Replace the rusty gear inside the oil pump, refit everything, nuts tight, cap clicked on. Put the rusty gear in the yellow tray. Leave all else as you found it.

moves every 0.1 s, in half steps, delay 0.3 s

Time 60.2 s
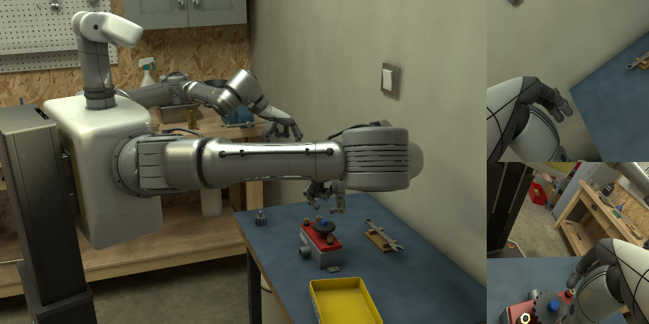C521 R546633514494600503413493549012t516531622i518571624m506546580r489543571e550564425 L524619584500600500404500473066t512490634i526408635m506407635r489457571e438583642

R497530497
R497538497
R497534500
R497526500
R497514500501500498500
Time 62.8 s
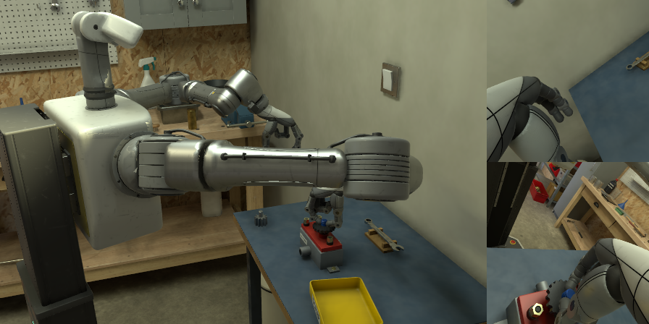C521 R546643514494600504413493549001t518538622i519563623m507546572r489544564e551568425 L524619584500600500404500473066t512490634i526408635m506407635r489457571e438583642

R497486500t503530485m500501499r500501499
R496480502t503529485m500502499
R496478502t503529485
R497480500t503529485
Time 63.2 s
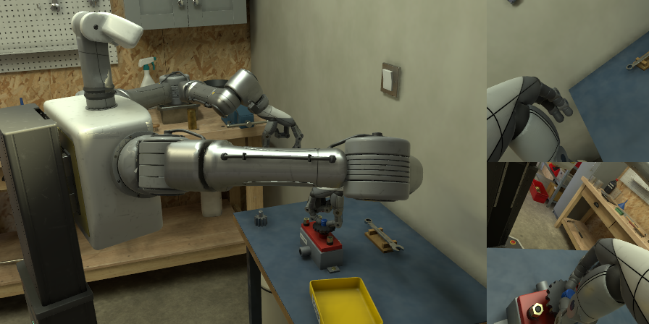C521 R546643513494600503413493549001t518538622i519563624m507547569r489546561e551568425 L525619584500600500404500473066t512490634i526408635m506407635r489457571e438583642

Rt503529485
Rt503529485
Rt503529485
Rt503529484
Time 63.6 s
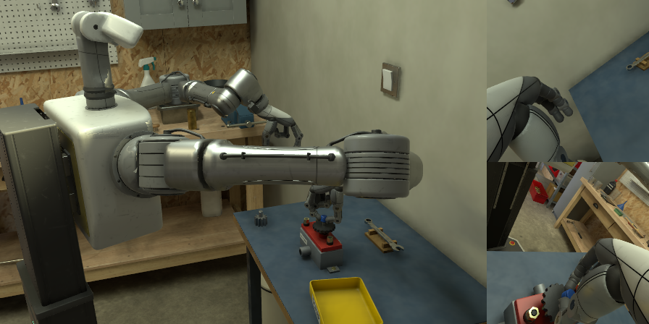C521 R546639514494600504413493549002t518538622i519563624m507549568r489546560e550567425 L524619584500600500404500473066t512490634i526408635m506407635r489457571e438583642

R496496499t503528486i506473482
R497488497t502523489i505478486m500500499
R502478494t501518492i504482490
R524482478500496500500t501515494i503485492
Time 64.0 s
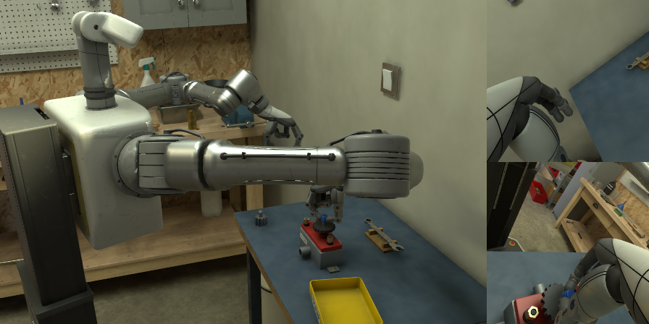C521 R546639514494600504413493549002t518538622i519563624m507549568r489546560e550567425 L525619584500600500404500473066t512490634i526408635m506407635r489457571e438583642

R549492458500490500500t501513494i503487493
R570498442500488500500t500511495i502488494
R577498434500488500500t500511496i502489495
R579502431498486499500t500510496i501490495m500500501
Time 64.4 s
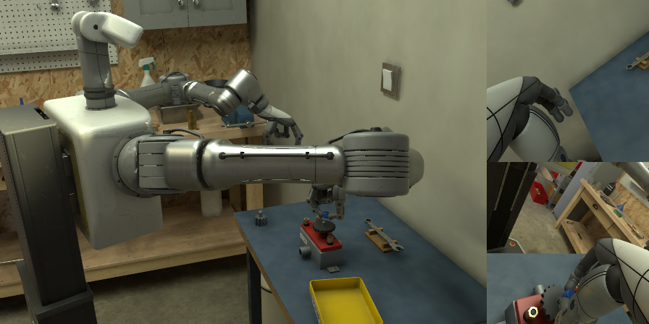C521 R550637510494600504412493547002t518538622i519563624m507549567r489546560e549566423 L524619585500600500404500473066t512490634i526408635m506407635r489457571e438583642

R578508433498486499500t500510497i502491496e507506514
R570530442498488499500t500509496
R557556451498490499500t500509497
R534584469t500509497i501492497
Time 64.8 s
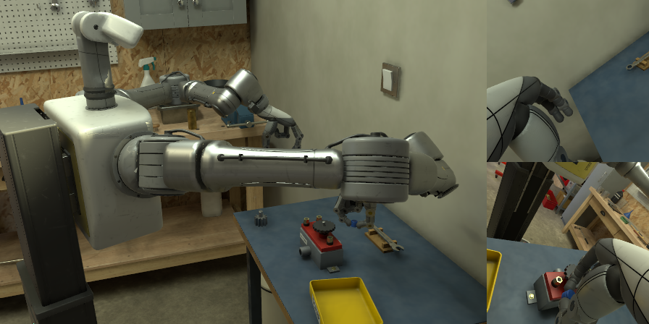C521 R566637497493600504408492539002t518537622i519563623m507549567r489546560e549567421 L525619584500600500404500473066t512490634i526408635m506407635r489457571e438583642

R514598486t500509497
R501594498t500509497
R497580500498498499500t500509497
R497556500t500509497
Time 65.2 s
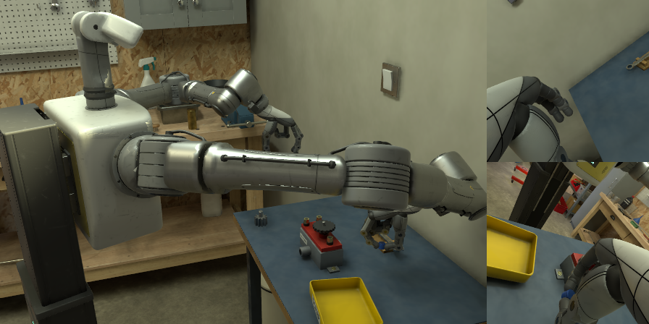C521 R577650488493600503406492534003t518537622i519563624m507549568r489546560e551575425 L525619584500600500404500473066t512490634i526408635m506407635r489457571e438583642

R497534500t500507497i501493497
R497512500500500497500t500506498i501494498
R496502502t499504499i500497499
Rt499505499i500496499m500499501r500500501
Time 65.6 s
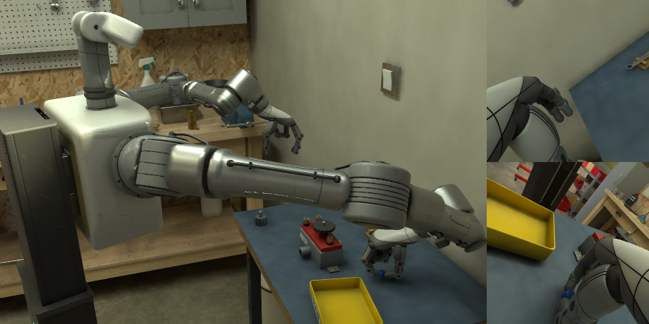C521 R577666488492600503406492533003t518537622i519563624m507549568r489546560e552582428 L525619584500600500404500473066t512490634i526408635m506407635r489457571e438583642

Rt500506498i501495498
R497498500t500507498
Rt500507498m500500499r500500499
Rt500507498
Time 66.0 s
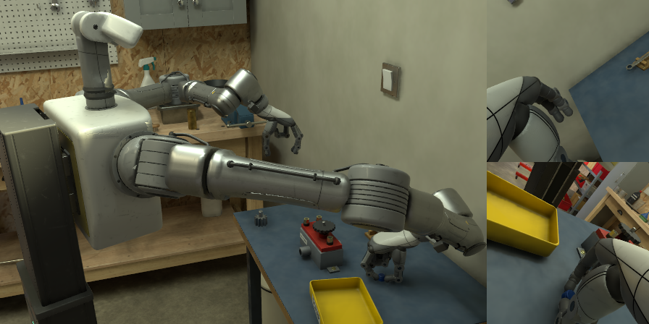C521 R577666488493600502406493533003t517537622i519563624m507549568r489546561e552582428 L524619584500600500404500473066t512490634i526408635m506407635r489457571e438583642

Rt500506498
Rt500506498
Rt500503499i500498499
R497500500t500499500i500501500
hold
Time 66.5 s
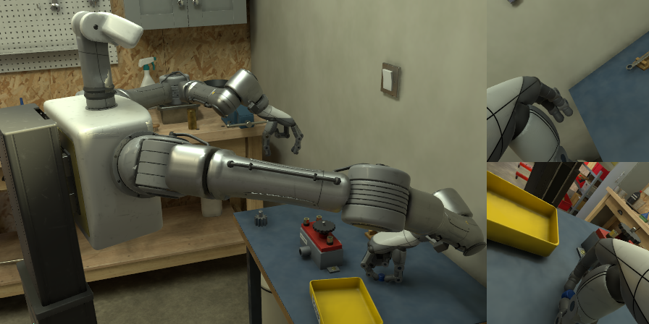C521 R577666488493600502406493533002t517537622i519563624m507548568r489546560e552582428 L524619584500600500404500473066t512490634i526408635m506407635r489457571e438583642

Rt500499500i500501500
Rt500499500i500501500 L500500494
Rt500498500i500502500 L503502484
R499492502500502500500t499494500i499506500m500500502r500499502 L508506462
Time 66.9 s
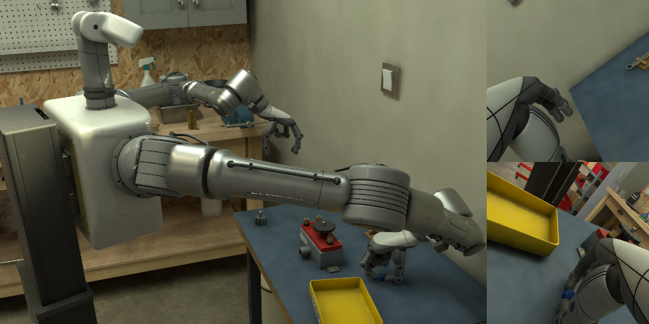C521 R577666488493600502406493533004t517536622i519565624m507548568r489546560e552582428 L524619584500600500404500473066t512490634i526408635m506407635r489457571e438583642

R497482500t499493501i499507500m500499506r500499506 L516510440
R494462498501498498500t499496501i499504500m500500506r500499506 L523514420
R490442494500494497500t500500501i499500500m500500507r500499506 L525516411
R482424484500488497500t500501500m500500506r500499505 L526516407500500500500
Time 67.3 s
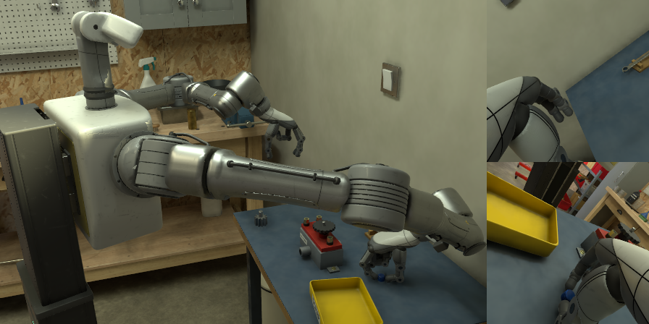C521 R577665488493600502406493534012t517531622i518570624m507548570r489545563e552582427 L527620577500600500404500473066t512490634i526408635m506407635r489457571e445584638

R474414478498482496500i500499500m500499505 L528516405e576506436
R471408475498478496500m500500502r500499502 L526518404
R469408474498478496500m500500502r500499501 L527516403
R474414475498480496500 L528516405
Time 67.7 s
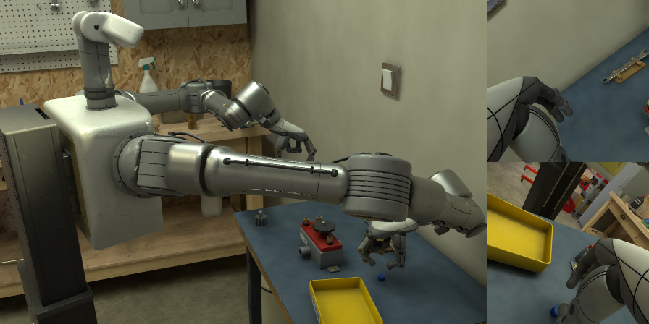C521 R575654486495600502404495528012t516531623i518571624m507547578r489544569e551576424 L532624561500600500404500473066t512490634i526408635m506407635r489457571e457587630

R475424476497482497500 L528516405
R480442483498486499500 L528518405
R487460491498492499500 L528518405e551502415
R493480496498496499500 L525516411
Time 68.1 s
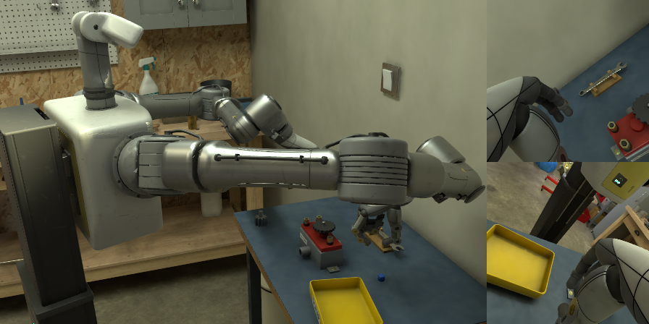C521 R570636480499600501401499513012t516531622i518571624m507547580r489543571e547565417 L539627541500600500404500473066t512490634i526408635m506407635r489457571e471588615

L523512420
L516510440
L508506462
L501502483
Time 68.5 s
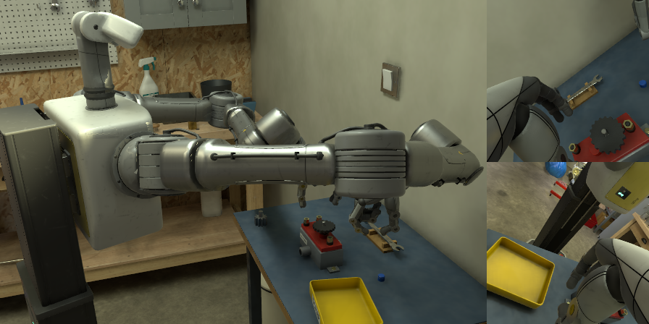C521 R568629478501600500400501508012t516531622i518571624m507547580r489543571e545561414 L545632519499600500404500473066t512490634i526408635m506407635r489457571e483590594

L500498494
hold
hold
hold
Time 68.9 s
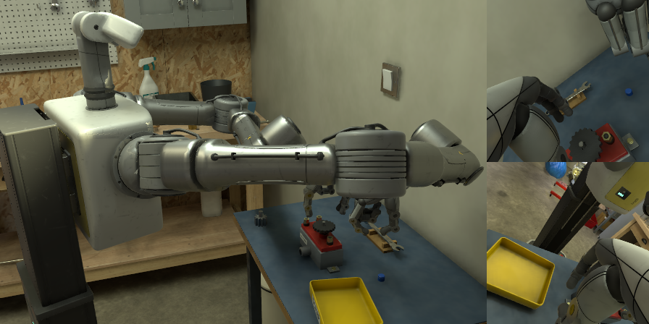C521 R568629478500600500400500508012t516531622i518571624m507547580r489543571e545561415 L547633514500600500404500473066t512490634i526408635m506407635r489457571e485590589

Rt500499502i500503503
Rt498491508i498513510
Rt495476512i498528512
Rt494467508i499534506
Rt495471502
Ri501512498
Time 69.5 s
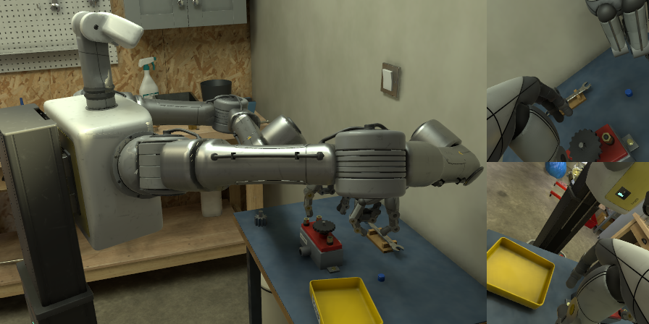C521 R568629478500600500400500508023t515525628i516581632m507547580r489543571e545561415 L547633514500600500404500473066t512490634i526408635m506407635r489457571e485590589

Rt499492499
hold
hold
Rt501503500i500495501 L496510502
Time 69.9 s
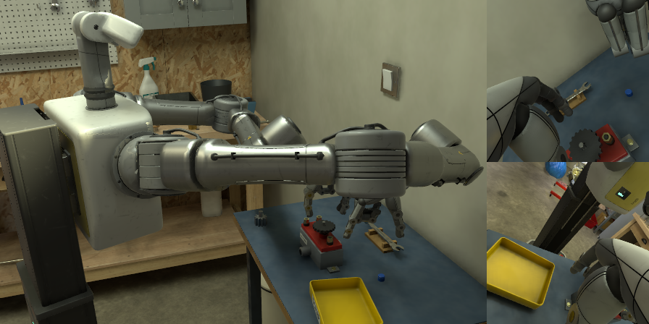C521 R568629478500600500400500508069t509493634i516610635m507547580r489543571e545561415 L547633514500600500404500473066t512490634i526408635m506407635r489457571e485590589

Rt501506501i500492501 L496522502
Rt502509501i500490501 L497534500
Rt502510500i500490500 L497538500
Rt502510500i500490500 L496534499
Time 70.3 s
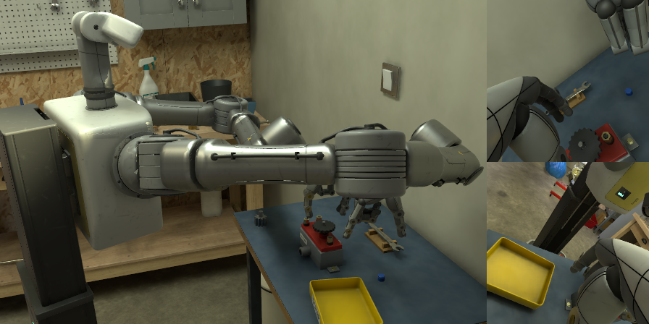C521 R568629478500600500400500508069t509493633i517608635m507547580r489543571e545561415 L547634514500600500404500473066t512490634i526408635m506407635r489457571e485591589

Rt502510500i500490500 L496522499500500500500t500498500i500502500m500502500
Rt502510500i500490500 L497510500t501495500i500506500m500505500
Rt502510500i500490500
Rt502510500i500489500 Lt501496500i500505500m500505500
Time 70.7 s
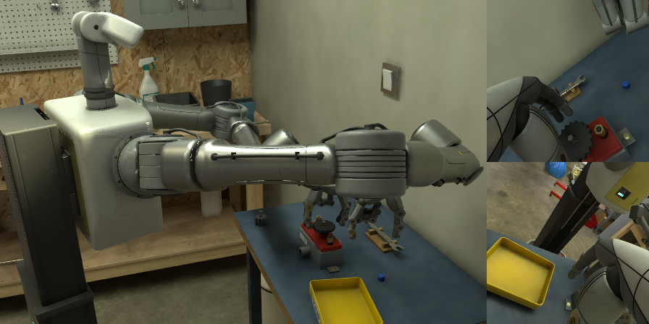C521 R568629478500600500400500508050t511505634i517595636m507547580r489543571e545561415 L547642514500600500404500473066t512490634i526408635m506407635r489457571e484595589

Rt502510500i500489500 Lt500501500i500505500m500505500
Rt501508500i499489500 Li500505500m500505500
Rt501507500i499495500 Li500505500m500505500
Rt501508500i500494500 Li500505500m500505500
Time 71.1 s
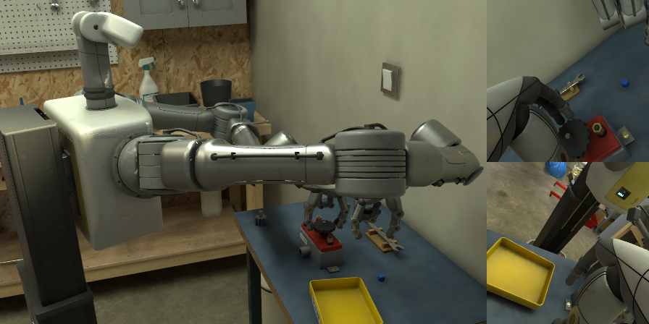C521 R568629478500600500400500508030t513518634i517581636m507547580r489543571e545561415 L547643514500600500404500473056t512487634i526414635m506414635r489457571e484596588

Rt500502500i500497499 Li500504500m500505500
Rt500502499i501492498m499500499 Li500499500m500505500
Rt500499500i500498500m499500500 Lt500496500i500501500m500501500
Rt501503501 Lt501490500i500503500m500502499r500500498
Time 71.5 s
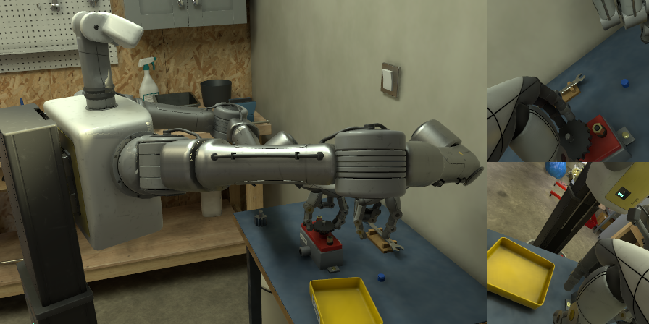C521 R568629478500600500400500508016t515528634i516572635m507547580r489543571e545561415 L547643514500600500404500473052t512489634i526420635m506420635r489457571e484596588

Lt501485499i499507499m500505498r500500497
Rt500502500 Lt501484499i499507499m500507498r500500497
Rt501506498i501494498m500500499 Lt501484498i499509499m500509498r500500497
Rt500502500i500499500m501500500 L497488500t501484498r500500497
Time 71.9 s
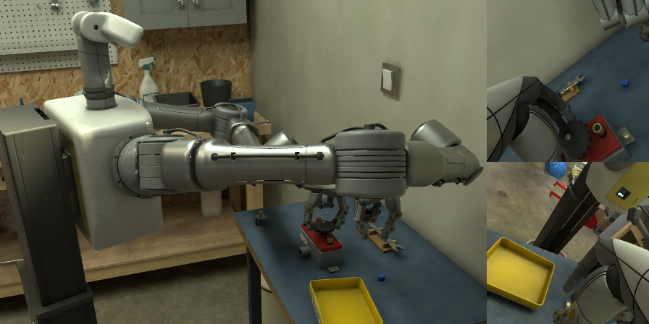C521 R568629478500600500400500508013t515529635i516570636m506547580r489543571e545561415 L547643514500600500404500473050t512487634i526420636m506421635r489457570e484596588

L496474502t501484498i499509498r500500497e505482497
Rm500500501 L496460502t501484498r500499497e506472500
L495454503t501484498r500499497
L493454520t501483498r500499497
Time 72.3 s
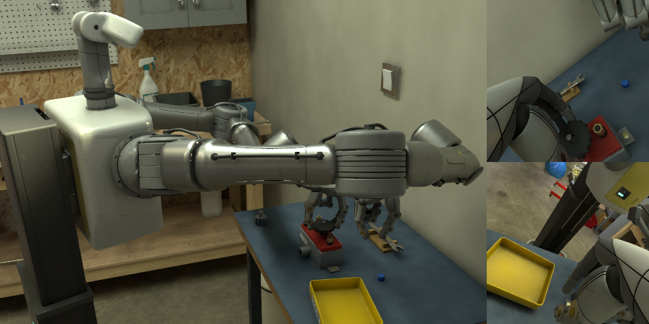C521 R568629478500600500400500508009t516532634i517568635m507547580r489543571e545561415 L547641514500600500404500473049t513486634i526421636m506421636r489456566e484596588

L488460545t501483498i499508499r500499497
L482474574t501483498
R496496502 L475490597t501484498r500499499
L473498609t501484498r500499499e451500589
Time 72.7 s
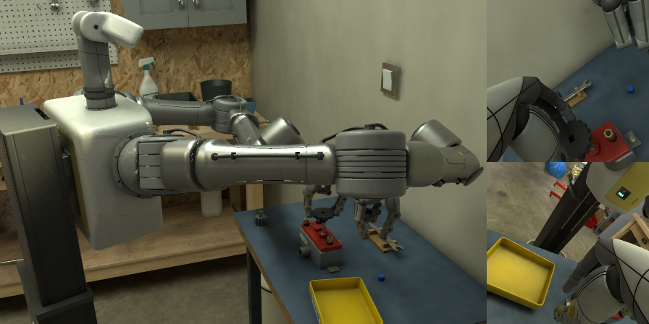C521 R568629478500600500400500508010t515531635i517569636m507547580r489543571e545561415 L546632518500600500404500473049t512487634i526421635m506422636r489455562e484590593

L473498609t501484498e446500585
L473498606t501484498e441498581
L473498606t501484498e436498579
L472500607t501484498e431500575
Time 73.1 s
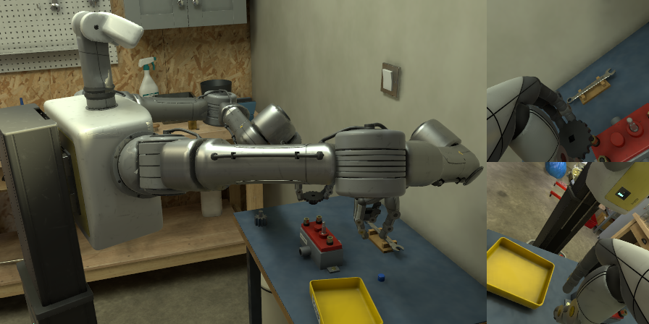C521 R568629479500600500400500508010t515531635i517569636m507547580r489543571e545561415 L542631536500600500404500473049t512487634i526421636m506422636r489454560e477590606

L473506606t501484498e428506570
L477528596t501484498e435514555
L481554578t501484498
L486582548t501484498
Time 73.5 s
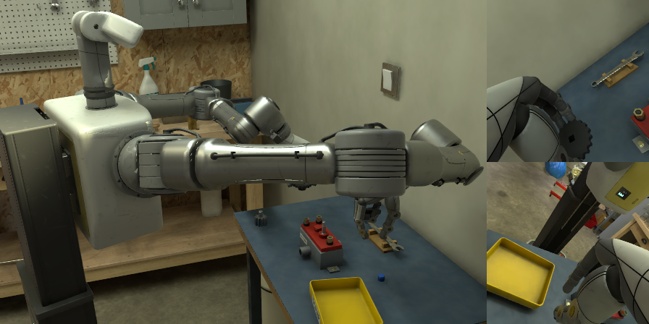C521 R568629478500600500400500508010t515531635i517569636m507547580r489543571e545561414 L537632559500600500404500473049t512487634i526421636m506422636r489454560e463590623

L492598522t500484498
L495594506t500484498
L497580500t500484498e491550489
L497554500t500484498e496528492
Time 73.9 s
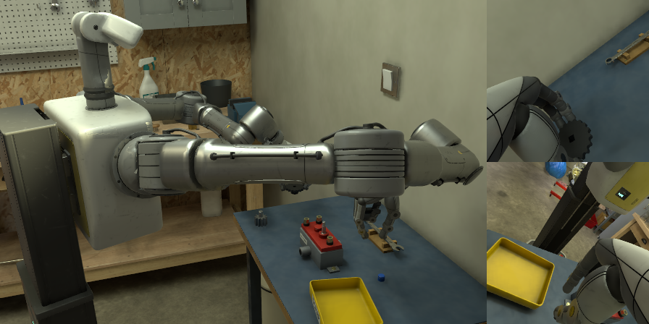C521 R568629478500600500400500508010t515531635i517569636m507547580r489543571e545561414 L534645573500600500404500473049t512487634i526421636m506422636r489454560e450596633

L496532499t500484498
L496514499t500484498
Lt500484498
L497498500t500483498
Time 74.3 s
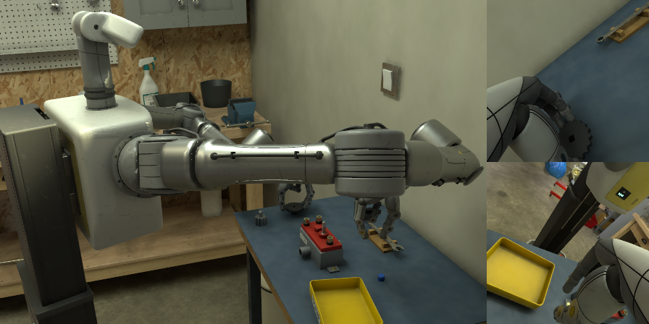C521 R568629478500600500400500508010t515531635i517569636m507547580r489543571e545561414 L534661573500600500404500473049t512487634i526421636m506422636r489454560e447608631

Lt500483498
Lt500487499i499506499m500506498
Lt500496500i500502500m500502500
Lt500501500i500499500m500499500
hold
Li500499500m500499500
Lt500501500i500499500m500499500
R496498502 Lt500502500i500497500m500497500
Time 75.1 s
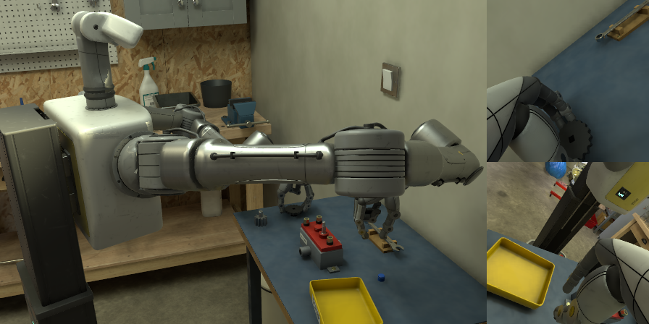C521 R568629478500600500400500508010t515531635i517569636m507547580r489543571e545561414 L534661573500600500404500473052t512489634i526420636m506420636r489454560e447608631

R491500508 L497488500t499506500i500492500m500492500r500501503
R483504520500504500500 L497474503i500489500m500488500r500502506
R469508539500508500500 L491460513t500503500r500503507
R456512558500510500500e513506524 L485450527t500499500r500501506
R445516571500512500500e515506529 L474438546t500497500r500500505
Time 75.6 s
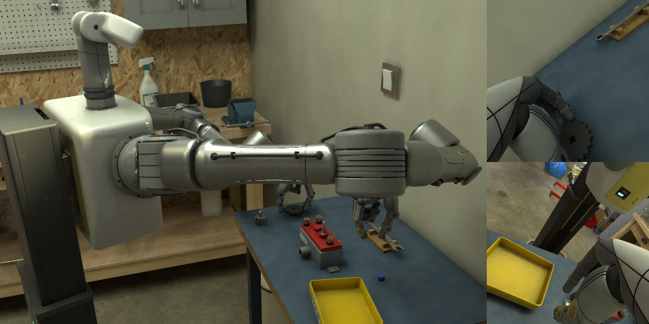C521 R567630480500600500400500509010t515531635i517569636m507547580r489543571e545561415 L534659573500600500404500473065t511494634i526412636m506412636r489455563e447607632

R440518577502514501500e517510533 L467428561t501497500
R442518574502514501500e517514533 L462426570r500500502
R447516565502512501500e517514535 L462424570
R461512549502510501500 L463424568t500499500
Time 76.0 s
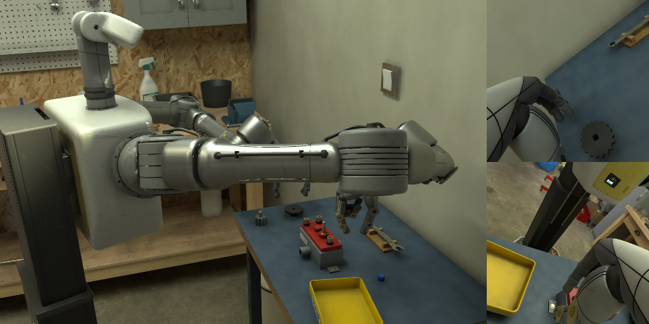C521 R557633494500600500401500517010t515531635i517569636m507547580r489543571e548562420 L529647582500600500404500473068t512492634i526408636m506407636r489456570e441598638

R475506529 L463426568
R487502512 L466430565
R495498503501502498500 L468438557
R497498500 L476454540
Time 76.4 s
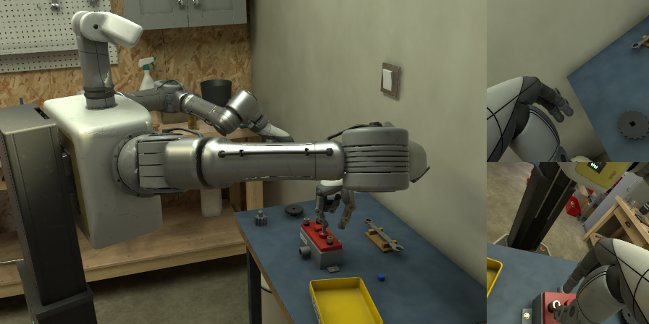C521 R549636504499600499403500524010t515531635i517569636m507547580r489543571e550564425 L522632596500600500404500473067t512491634i526408636m506407636r489456571e428586646

L485470527
L492486512
hold
hold
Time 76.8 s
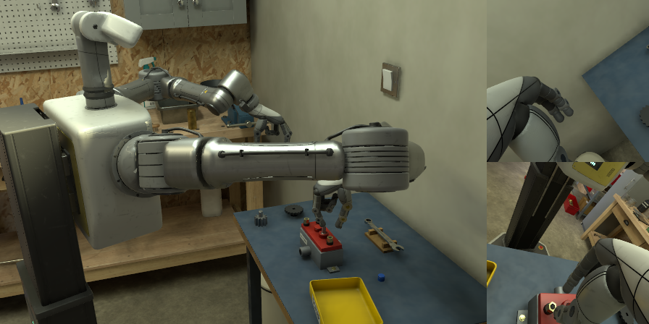C521 R549636505500600500403500525010t515531635i517569636m507547580r489543571e550564425 L517622605500600500404500473067t512491634i526408636m506407636r489456571e419579649

hold
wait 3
Le503496500
L498500499
hold
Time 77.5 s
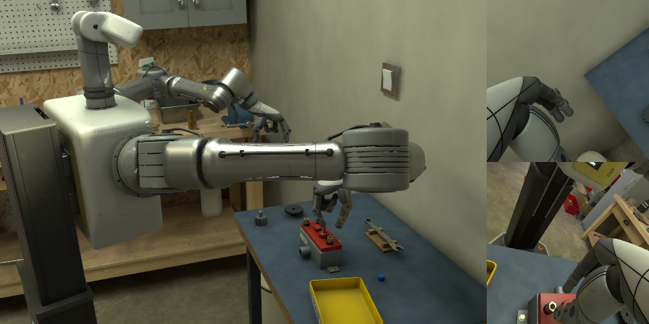C521 R549636505500600500403500524010t515531635i517569636m507547580r489543571e550564425 L517621606500600500404500473067t512491634i526408636m506407636r489456571e418578649

hold
hold
R498510499
R498522499
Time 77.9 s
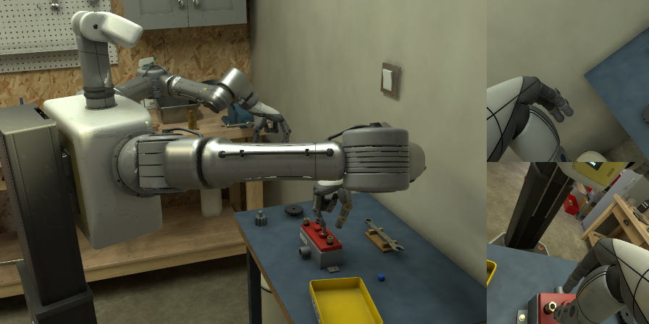C521 R549636505500600500403500524010t515531635i517569636m507547580r489543571e550564425 L517622606500600500404500473067t512491634i526408636m506407636r489456571e418578649

R500534500
R500538500
R497534500
R497522500t501503500i500498500
R497510500t501507500i500495500
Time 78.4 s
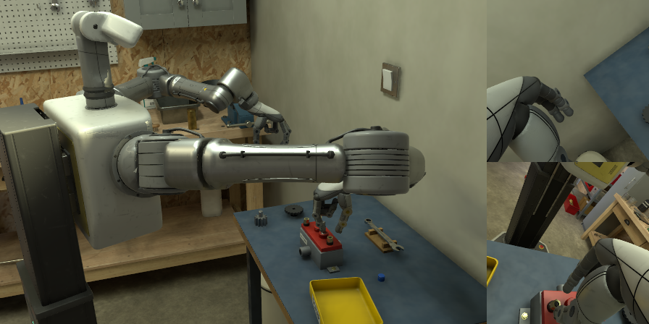C521 R549642505500600500403500524010t515531635i517569636m507547580r489543571e551567425 L517622606500600500404500473067t512491634i526408636m506407636r489456571e418578649

Ri500495500
Rt501506500i501494500
Rt501505500i501494500
Rt501508497i501492497m500500499
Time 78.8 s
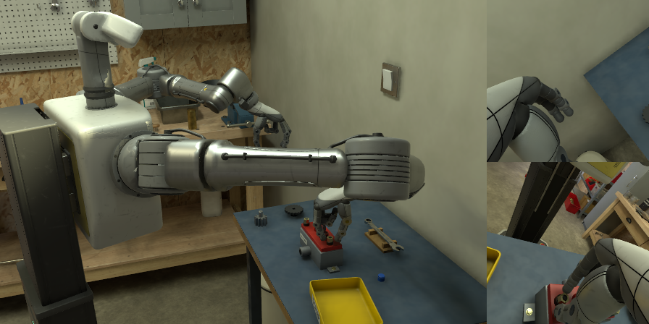C521 R549646505500600500403500525004t516536635i517566636m507547580r489543571e551569426 L517622606500600500404500473067t512491634i526408636m506407636r489456571e418578649

Rt502521491i503480491m500500497r500501498
Rt504533484i506469483m500500496r500500497
Rt504535483i507466482r500500497
Rt504534483m500500497r500500497
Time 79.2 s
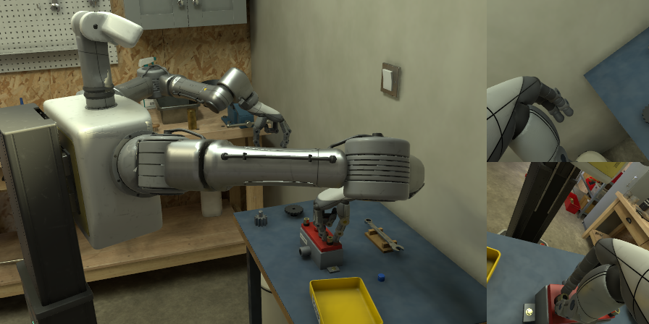C521 R549646505500600500403500524001t516538635i517563636m507547580r489543571e551569426 L517622606500600500404500473067t512491634i526408636m506407636r489456571e418578649

Rt504534483m500500497r500500497
Rt504534483m500500497r500501497
Rt504534483m500500497r500501497
Rt504534483m500500497r500501497
